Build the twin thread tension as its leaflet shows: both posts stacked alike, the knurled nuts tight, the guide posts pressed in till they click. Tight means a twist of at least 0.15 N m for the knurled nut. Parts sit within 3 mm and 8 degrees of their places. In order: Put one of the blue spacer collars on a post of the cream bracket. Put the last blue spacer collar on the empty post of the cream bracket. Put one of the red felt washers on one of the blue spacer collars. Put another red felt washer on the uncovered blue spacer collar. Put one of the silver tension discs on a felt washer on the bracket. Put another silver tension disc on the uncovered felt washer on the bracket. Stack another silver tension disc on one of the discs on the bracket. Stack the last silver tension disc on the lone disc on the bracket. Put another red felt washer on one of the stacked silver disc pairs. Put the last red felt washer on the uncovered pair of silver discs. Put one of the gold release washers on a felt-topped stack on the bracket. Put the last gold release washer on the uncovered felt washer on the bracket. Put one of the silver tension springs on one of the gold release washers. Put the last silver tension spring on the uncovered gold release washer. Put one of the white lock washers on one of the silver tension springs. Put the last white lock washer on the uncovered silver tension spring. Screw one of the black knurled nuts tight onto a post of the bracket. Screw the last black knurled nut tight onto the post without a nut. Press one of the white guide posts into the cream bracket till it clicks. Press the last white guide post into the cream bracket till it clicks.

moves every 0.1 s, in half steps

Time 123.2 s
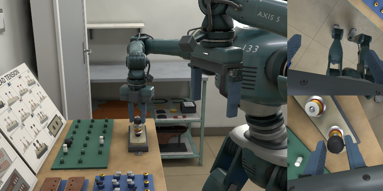C518 R492609518500600500598500481032e495551592 L535558413501600500457501590110e594523369

R500500500500376500500
R500500500500376500500
R500500500500376500500
R500500500500374500500
R500500500500376500500e499492502
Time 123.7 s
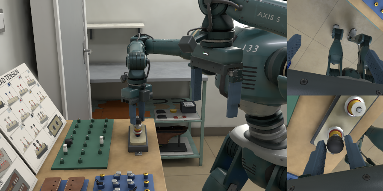C518 R492609518500600500559500580032e495551592 L535558413501600500457501590110e594523369

R500500500500376500500
R500500500500376500500
R500500500500374500500
R500500500500376500500
R500500500500376500500e500496500
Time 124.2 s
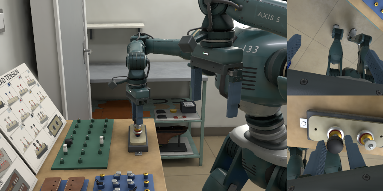C518 R492609518500600500453500588032e495551592 L535558413501600500457501590110e594524369

R500500500500376500500
R500500500499376502500
R500500500499384502487
R500500500500426500500
hold
